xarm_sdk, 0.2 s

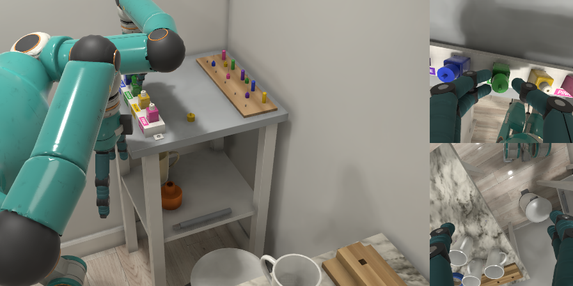R 331 -184 241, 0 0 -100, 0 100 0, 126, tips 0 -75 146, 12 74 147, -12 74 147. L 287 433 89, 0 0 -100, 53 -85 0, 27, tips 0 23 146, 12 -21 146, -12 -22 147. Base. Camera 504 -875 847, 1 80 -60, 100 0 2
right.set_servo_cartesian([331.1, -184.4, 240.9, 180.0, 0.1, -180.0])
right.set_gripper_position(850)
right.move_thumb(0.0, -74.9, 145.6)
right.move_index(11.5, 73.6, 146.7)
right.move_middle(-11.5, 73.6, 146.7)
left.set_servo_cartesian([286.9, 433.4, 89.1, 179.9, 0.1, 32.1])
left.set_gripper_position(183)
left.move_thumb(0.0, 22.8, 145.7)
left.move_index(11.5, -21.4, 146.3)
left.move_middle(-11.5, -21.5, 146.7)
base.move(0.0, 0.0, 0.0)

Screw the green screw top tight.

right.set_servo_cartesian([331.0, -184.3, 240.8, 180.0, 0.0, -179.9])
left.set_servo_cartesian([286.6, 434.4, 89.1, 179.9, 0.1, 58.7])
left.set_gripper_position(186)
left.move_thumb(0.0, 23.2, 145.6)
left.move_index(11.5, -21.1, 146.2)
left.move_middle(-11.5, -21.2, 146.7)
base.move(-0.1, 0.0, 0.0)
